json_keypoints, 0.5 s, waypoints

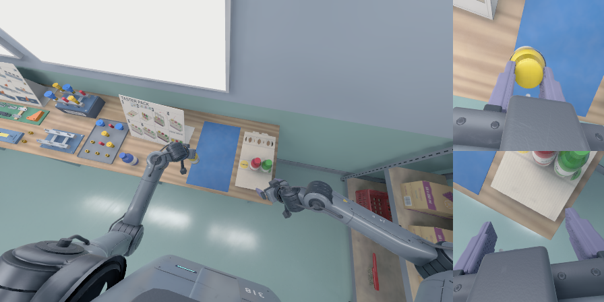R 367 -148 230, 28 25 -93, 67 -74 0, 94. L 441 287 179, 32 5 -95, 14 -99 0, 35. Base. Head 15 69. Camera 214 15 970, 35 10 -93, 27 -96 0
{"right": {"points": [333.5, -178.1, 341.4, 328.8, -105.3, 230.4, 405.1, -189.9, 230.2]}, "left": {"points": [402.8, 281.7, 292.5, 444.9, 260.2, 178.9, 437.3, 314.5, 179.0]}, "base": [0.0, 0.0, 0.000], "head": [0.269, 1.201]}

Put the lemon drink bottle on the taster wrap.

{"right": {"points": [333.6, -178.2, 341.4, 328.8, -105.4, 230.4, 405.2, -190.0, 230.2]}, "left": {"points": [446.6, 105.9, 290.6, 481.8, 85.3, 177.4, 487.4, 104.5, 177.4]}, "base": [-0.2, -0.1, 0.000], "head": [0.271, 1.200]}
